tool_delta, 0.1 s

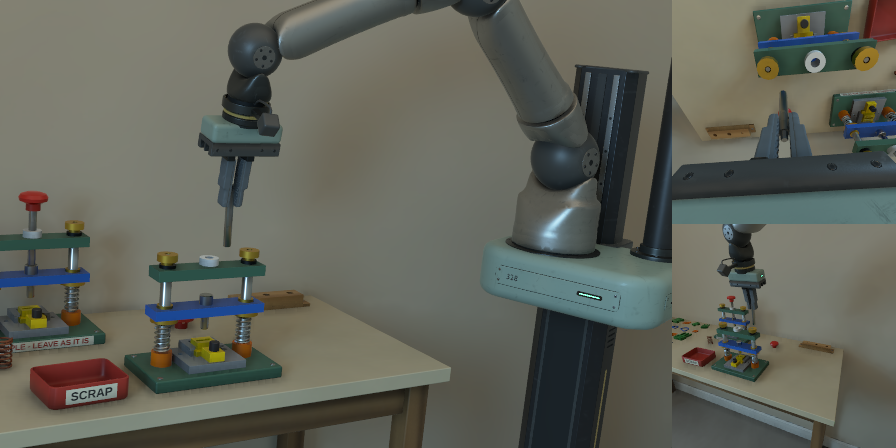R -134 252 1421, -11 98 18, -84 1 -54, 11. Base. Camera 1304, 2 19 98, 100 -9 0

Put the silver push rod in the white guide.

R524531489500500500489
